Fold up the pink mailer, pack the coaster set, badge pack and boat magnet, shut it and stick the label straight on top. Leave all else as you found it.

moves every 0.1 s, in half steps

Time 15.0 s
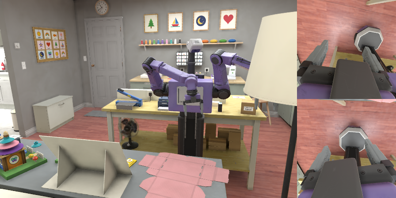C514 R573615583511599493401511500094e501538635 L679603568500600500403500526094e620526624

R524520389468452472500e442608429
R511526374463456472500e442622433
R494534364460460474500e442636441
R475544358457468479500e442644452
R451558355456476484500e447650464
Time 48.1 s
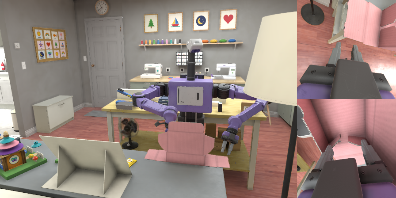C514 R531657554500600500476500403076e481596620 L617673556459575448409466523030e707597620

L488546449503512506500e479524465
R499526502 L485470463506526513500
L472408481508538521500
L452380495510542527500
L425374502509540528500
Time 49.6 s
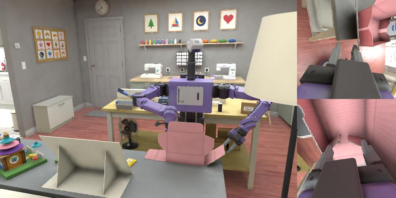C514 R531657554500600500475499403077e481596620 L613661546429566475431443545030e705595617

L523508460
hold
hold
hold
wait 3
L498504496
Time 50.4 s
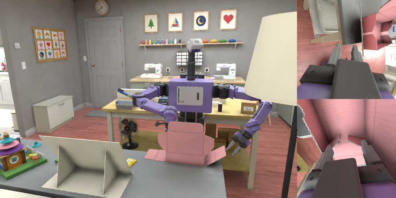C514 R531657554500600499475499403076e481596621 L616661541428565476432443546030e705596615

L496504495
hold
hold
hold
L483504446500498500500e478518466
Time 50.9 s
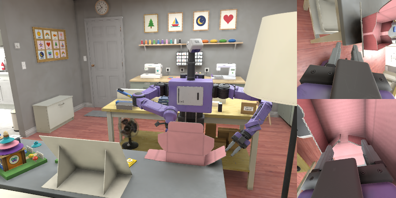C514 R531657554500600499475499403076e481596621 L616662541428565475432443546030e704596615

L464502400500496500500
L435496385502492501500
L415484404501488498500
L404452446499482495500
L401426483494476487514
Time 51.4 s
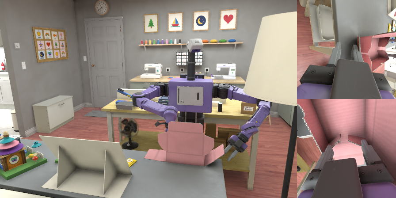C514 R531657553500600499475499403077e480596621 L603658524431566471428444541030e694599601

L396420511491472481500e466448459
L392434522487470471520e456450453
L394452523484470468500e440462444
L403466522483470467500
L414488519484474468500
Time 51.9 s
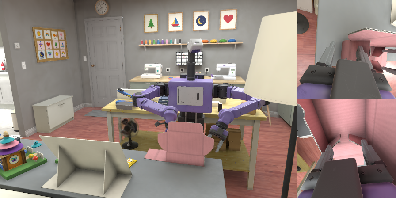C514 R531657554500600500475500403077e481596620 L584647529452575454412463530057e685590592

L426510519485480466500
L440534516488488465500
L456554511488492465500
L474568505490496466500
L487578502489498468496e436522474
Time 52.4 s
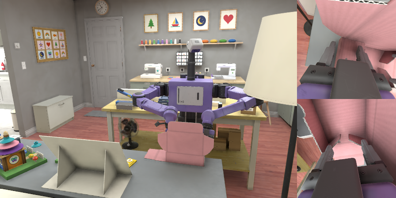C514 R531657553500600500475500403077e481596620 L574654531474578444404487526058e668588582

Re499512502 L494584499488500472500e448532481
L501584498490500478492
L515566495
L526544492498500492460
L524524491500500496460
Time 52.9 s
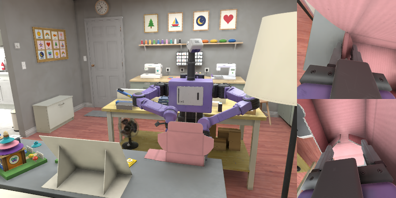C514 R531657554500600499475499403077e481596620 L576665531482577439404498526026e662593580

L515518495502500497490
L512518495501498494490
L512518495501498494490
L510518494502498492490
hold
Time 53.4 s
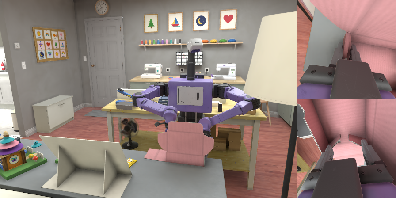C514 R531657554500600500475500403077e481596621 L576665531480576439404497527022e663593580

hold
hold
L510510494
L510504494
L509502496
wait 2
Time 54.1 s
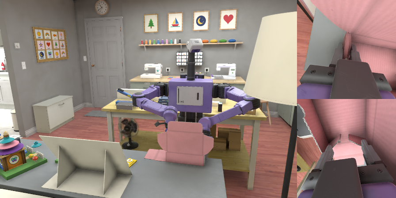C514 R531657554500600500475500403076e481596621 L576665531481577439404497527021e663593580

L510506494502498492490
hold
hold
hold
hold
hold
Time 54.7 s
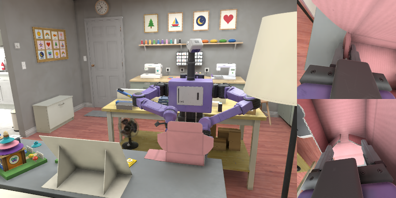C514 R531657554500600500476500403076e481596620 L576665531481576439404497527020e663593580

L509510493501498487516
L509514493499498481500
L506520494499498478500
L502524497496500479500
L502522497497500485500
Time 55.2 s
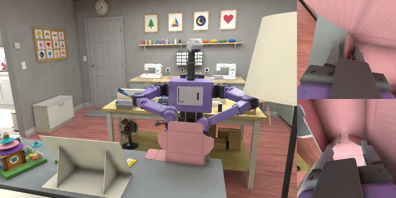C514 R531657554500600500476500403076e481596620 L577667531489577437404508526036e660592579

L504518498499500490464
L505510496
L509506493
L505506496
L500506496
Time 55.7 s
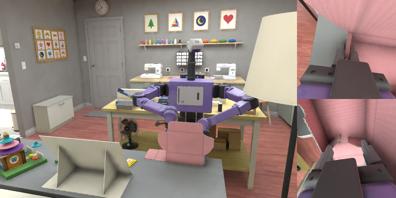C514 R531657554499600500476500403077e481596620 L578667531489577437404508527015e659592579

hold
hold
L498520496
R494522503499500497500 L498532496e488518497
R473506507494502487500 L499540497
R445492514491504476500 L499544497
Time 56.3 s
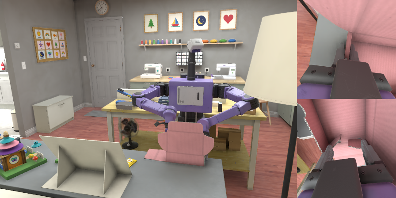C514 R530656554503600498475499403077e479597621 L578667531489577437404508527015e659593579

R412496523492504474500 L500546496
R400508525493504477500e421520579
R429536514497502485500
R471560502502500492500 L499548497501498494506
R516558489
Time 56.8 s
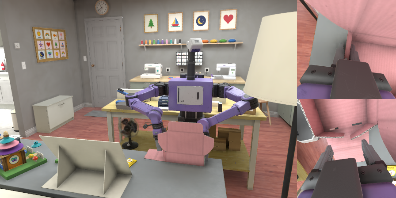C514 R517660559515599494473499404078e467600634 L578668531490577437404509526017e659593579

R545538478 L498542496500498496513
R563518476 L499536495494500494500
R571508474e538504462 L499528490488498493500
R576506473500500496500e544512461 L499526490485498494500
R582506471500500493516
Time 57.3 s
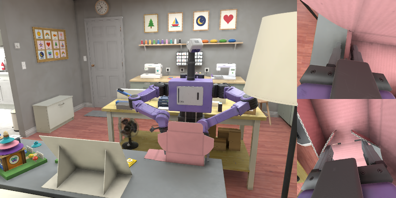C514 R529663555515599495473499404078e473602627 L578668531492577437405512527029e658593579

R576504473499500490500
R559504479498500492500
R534506485
R517506491
R507506492499500497500
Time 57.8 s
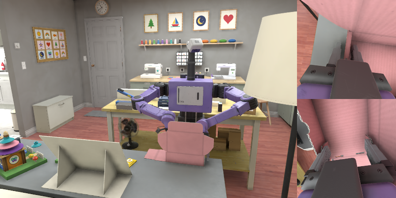C514 R538663553519598494473500404093e479603623 L578668530492577436405513527029e658593579

R503506495
hold
hold
L500530493
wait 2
R458504508492504502500e464506530 L492516493496498514494
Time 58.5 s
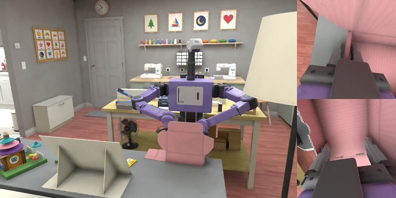C514 R539663553520598494474499404093e479603623 L578668530492577436405513527029e658593579

R416504520485506503500e430500561 L488502493501500526500
R379500540476508505500e398498598 L488500493501500526500
R370492556471514502460e390494624 L493500491499500518476
R395490568474540489460e398496638 L497504494497500510500
R426490575480570474460e414498642
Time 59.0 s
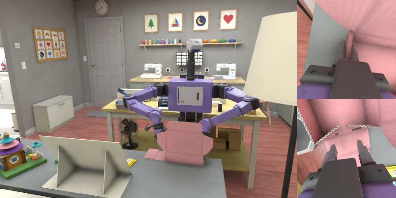C514 R518662562519595476461485409054e462603641 L576668530482577439404500528013e662593580

R450492577485592459474
R459492578490604450500
R461494579489608447500
R461492579490608446500
R461492579490608446500
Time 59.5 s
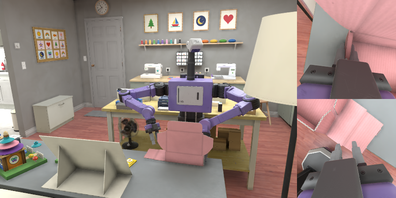C514 R509661577522585452409501459030e450600669 L576667530482577438404500528013e662593580

R460496576490608446500
R464512562490610446500
R472536544491604448500
R483570518493576461500
R487600495495544476500e504540481
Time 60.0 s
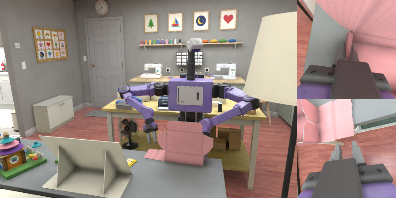C514 R503666587511575435408532522030e449597686 L576667530482577438404500528013e662593580

R485616466
R480610447500504496500
R485544450500488493500
R494468462496474486500
R515408474496462479500
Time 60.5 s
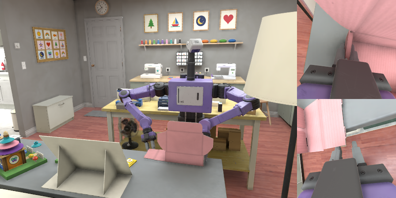C514 R501677580518574435409538518030e450603679 L576667530482577438404500528013e662593580

R536380475495458474500
R565374468497460470500
R589380462496466472500
R612400459498484483500
R614424465499502495500e506510427
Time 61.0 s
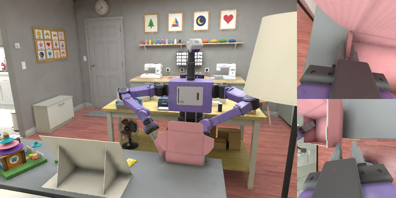C514 R515655574543568441415552499029e449598677 L577668530483577438404500527013e662593580

R550468485500504496500e503508472
R470506508498498492500
R405544528500488488500
R378562530499486490500
R380554506498488492500
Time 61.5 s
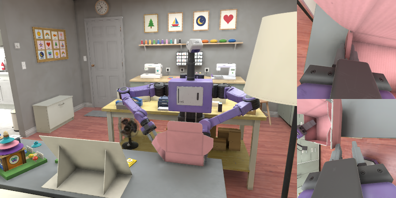C514 R507659576548566443418557496030e449598680 L576667530482576438404501528013e662594580

R395536478498494496500
R427518471
hold
hold
hold
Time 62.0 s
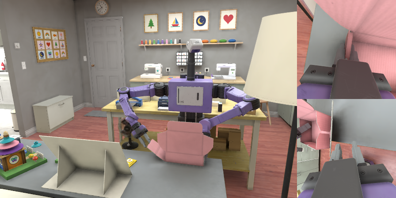C514 R496662573550565443418558494030e449598681 L576667530482576438404500528013e662594580

hold
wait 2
R488502449500504500500
R481502406500508500500
R496496377500510500500e513528403
R521482380500514500500
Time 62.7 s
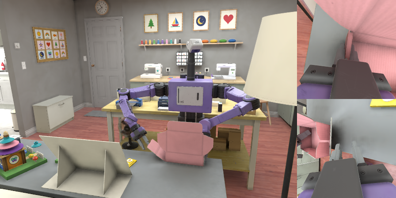C514 R494662562548565442418557496030e450600672 L576668530482577438404500528013e662593580

R554452409500520507500
R578426439501524514514
R594418458503528523500e513466438
R604432466503530530527e522470423
R599452470503532534500
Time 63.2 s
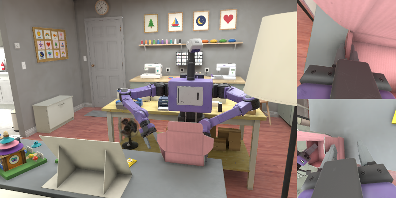C514 R508651550533571437413549510058e453597658 L577667530483576438404500527013e662593580

R591468472502530536500
R581490476504526537500
R573510478506520538500
R560532482507512536500
R545550487509506536500
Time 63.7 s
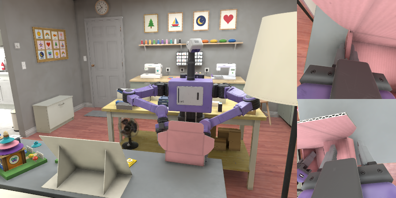C514 R524649545503577436407525525057e462594638 L577668530482577438404500527013e662593580

R525566494508504535500e552518440
R511576497506502534497
R504586500504502528500
R499584502504500525487
R491568504504500521500
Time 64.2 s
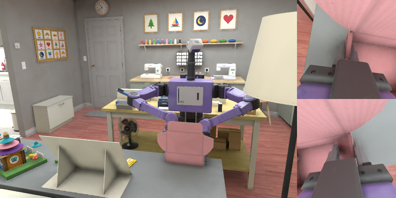C514 R527662544485578439404504528042e471597628 L577668530483577438404500527013e662593580

R481546505505500519494
R478528506505500519500
R478520506506500517500
R484514504506500513500
R484514504507502509463
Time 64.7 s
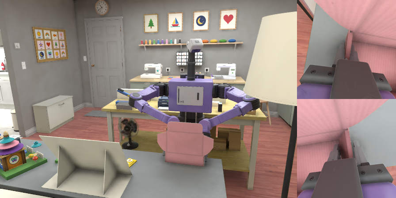C514 R525667545477576440404492527038e474598626 L577668530483577439404500527013e662593580

R484510504e499508502 L498504499
R484506504
hold
hold
R491508499 L501504498
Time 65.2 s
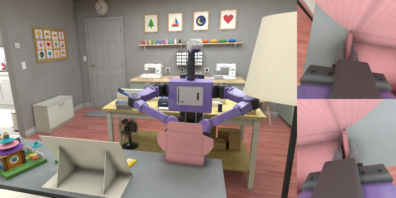C514 R524666545479576439404495527018e472599627 L576668530483577439404500528013e662594580

R494510499
L501504498
hold
hold
R498522499
R498534499
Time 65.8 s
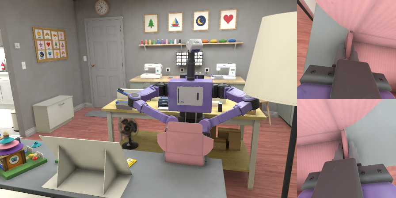C514 R523666545478576439404494527015e472599627 L576668530483577438404500527013e662594580

R497540501
R497546501505502507500
R497548501
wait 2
R497548501505504507505
hold
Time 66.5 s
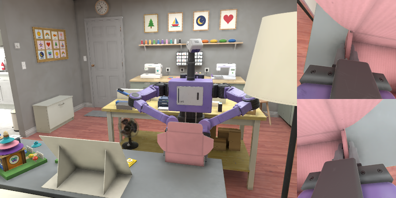C514 R524666545478576439404493526016e473599627 L577668530483577438404500527013e662594580

R498548499505504507514
R497546498503502511500
R495544497500502516500
hold
hold
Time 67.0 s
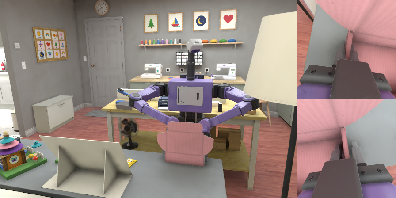C514 R523668546475577441404488525030e474599626 L577667530483576437404500527013e662594580

R495530493
hold
hold
R497516494496504507494
R496504495499504509500
R496498495501504510500
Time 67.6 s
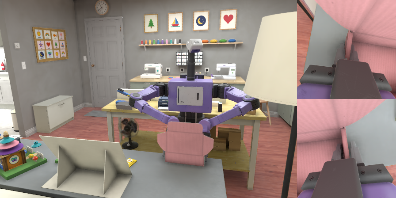C514 R523668546473577442404486525024e474598625 L577668530483577438404500527013e662594580

R496494495502504508500
R495496497
L498504496
hold
hold
hold
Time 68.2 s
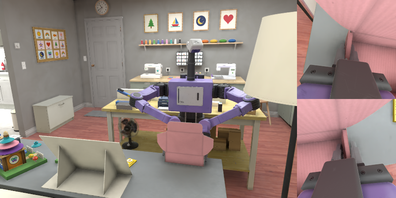C514 R523667546470577443405483527024e476598624 L576668530482576438404500527013e662594580

R498500499499502502476
hold
hold
hold
L501506498
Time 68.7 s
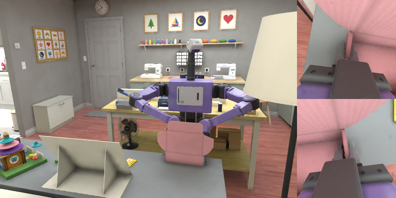C514 R523666546472577442405485527017e475597625 L576668530482576438404500528013e662594580

R497506498501502505500
R498506499501502505500
R499506497500502500500
R502504497498502496500e498510503
R502504497498502496500
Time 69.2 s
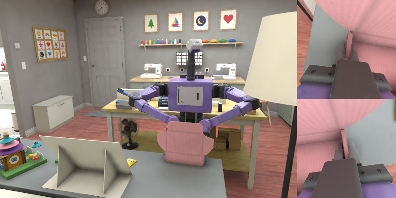C514 R523666546474577442404488527016e474598626 L576668530482576438404500528013e662594580

hold
hold
hold
hold
R501520498
R501534498501502503500
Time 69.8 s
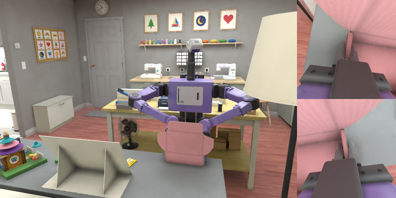C514 R523666545476577441404491527015e473599627 L576668530482576438404500527013e662594580

R501540498
R501542498
R500544500
hold
R500544500500502507504
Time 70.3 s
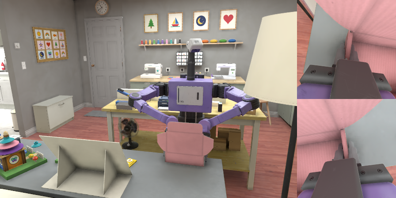C514 R523667545478578441404492527015e473599627 L577668530483577438404500527013e661594579

R500544500500502507507 L499504497
hold
R499536497499502506513
R499532497497502510500
R497526494492502514500
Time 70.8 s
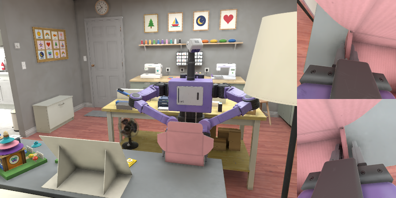C514 R523669546476578442404490526030e474599626 L577668530483576437404500527013e662594580

hold
hold
hold
hold
R503514495490502489494
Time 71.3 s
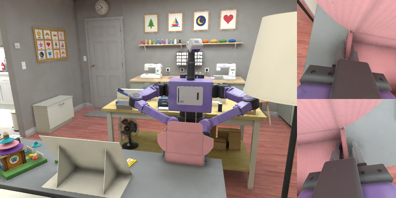C514 R523668545474577441404487526030e474599626 L577667530483576437404500527013e662594580

R509500493485502478500
R507496495485502478500
R505498496488502486476
R501500498 L499504497
R496500495e497510505 L495502497
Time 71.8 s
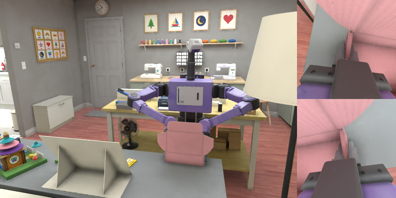C514 R524667545482576438404500527013e471599628 L577667530483576437404500527013e662594580

R474494480497496501500e488502512 L475496492500496500500
R448488462497490501500e478494522 L451490485500490500500
R424486448497484501500e472488528 L430488482500484500500
R413488442497482501500e476490525 L420488483500482500500
R412492441497480501500 L417494484500480500500
